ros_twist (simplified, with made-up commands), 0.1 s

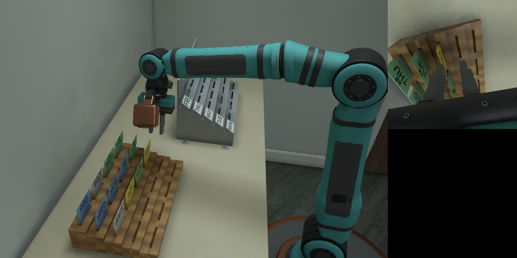R 654 -141 175, 0 13 -99, -100 6 1, 24. Base. Camera 473 739 812, 5 -82 -58, -99 -9 4

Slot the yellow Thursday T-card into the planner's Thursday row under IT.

twist: {linear: {x: 0.060, y: 0.036, z: -0.058}, angular: {x: 0.00, y: 0.00, z: 0.00}}
gripper: {position: 0.024}
cmd_vel: {linear: {x: 0.000, y: 0.000}, angular: {z: 0.00}}
